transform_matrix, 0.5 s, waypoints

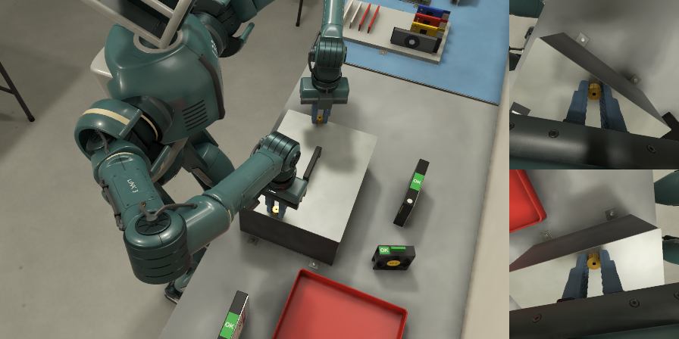R 351 -136 148, 0 0 -100, -100 9 0, 17. L 354 160 147, 0 0 -100, 92 39 0, 17. Base. Camera 514 -627 1017, -23 54 -81, 92 39 -1
right matrix: -0.091 -0.996 -0.001 0.351 -0.996 0.091 0.002 -0.136 -0.002 0.001 -1.000 0.148; gripper: 0.017
left matrix: -0.390 0.921 0.002 0.354 0.921 0.390 0.001 0.160 0.000 0.003 -1.000 0.147; gripper: 0.017
base: 0.000 0.000 0.000

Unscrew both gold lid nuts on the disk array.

right matrix: 0.889 -0.457 0.003 0.351 -0.457 -0.889 0.008 -0.134 -0.001 -0.009 -1.000 0.148; gripper: 0.000
left matrix: -1.000 -0.014 0.003 0.354 -0.014 1.000 0.001 0.161 -0.003 0.001 -1.000 0.148; gripper: 0.000
